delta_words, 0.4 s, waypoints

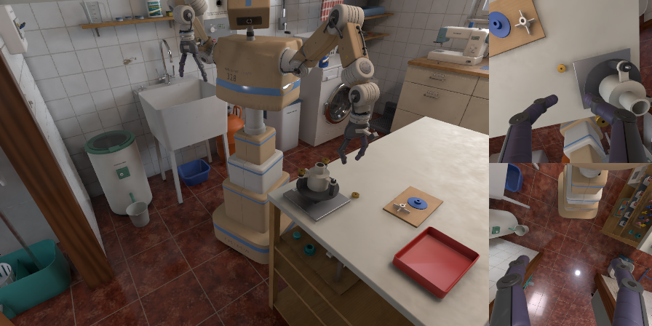R -240 317 1193, 0 100 1, 80 0 -60, 126, tips 0 -74 146, 0 74 147. L 359 534 820, 0 100 -1, -93 0 -37, 40, tips 0 29 146, 0 -28 147. Base. Camera 702, -3 55 84, 100 5 0

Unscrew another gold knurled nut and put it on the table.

R right 0 tipaway 0 L left 64 up 9 away 26 cw 47 open 1t500500500i500499500 B500500500
